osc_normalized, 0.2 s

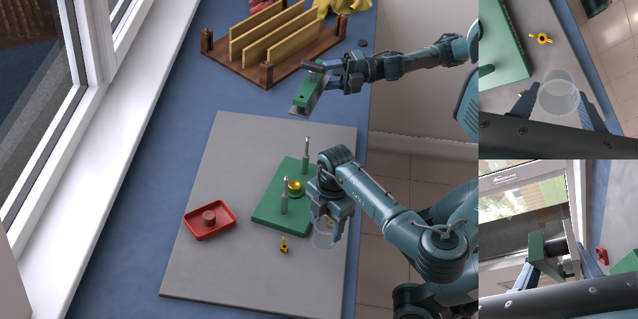R 500 -137 215, 91 41 0, 0 0 -100, 52. L 423 276 104, 0 -1 -100, -75 67 0, 59. Base. Camera 429 1337 1305, 13 -71 -69, -98 -19 1

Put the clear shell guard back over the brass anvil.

[0.000, 0.000, 0.000, 0.000, 0.000, 0.000, 0.78, 0.089, -0.155, 0.114, -0.003, 0.004, 0.093, -0.02, 0.000, 0.000, 0.000]
